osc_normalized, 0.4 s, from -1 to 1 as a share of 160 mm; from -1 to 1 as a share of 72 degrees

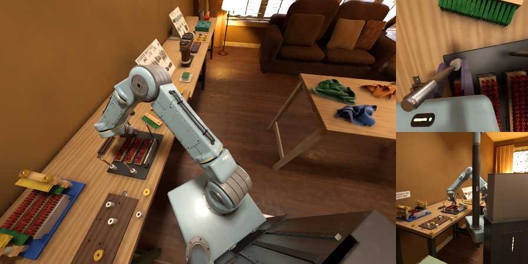R 579 258 855, 43 -35 -83, -63 -78 -1, 28. Camera 4 150 1465, 52 -28 -81, -47 -88 0

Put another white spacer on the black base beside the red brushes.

[-0.093, 0.046, 0.568, 0.001, -0.002, 0.000, 0.05]
